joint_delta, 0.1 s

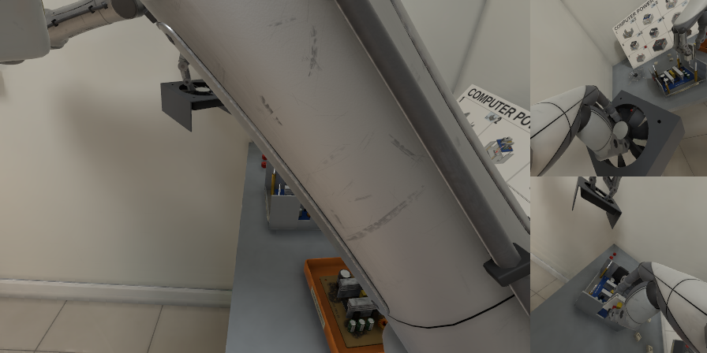R joints 8 45 -37 127 34 -61 13, 481 -189 115, -1 4 -100, 74 68 2, 13, tips 16 35 134, 26 64 135, 7 64 135, -11 47 60. L joints 22 44 -38 131 34 -77 29, 530 163 208, 0 0 -100, -83 56 1, 22, tips 14 -24 134, 16 -75 135, 7 -49 67, -11 -47 60. Torso joints 848. Base. Camera -1 -447 438, 69 52 -50, 63 -77 7

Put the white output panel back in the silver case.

R491489494488478509500487t498519493i497489496m500493497r500500500 L501500500501501499500485t491471490i504528490m500501500r500500500 B500500500
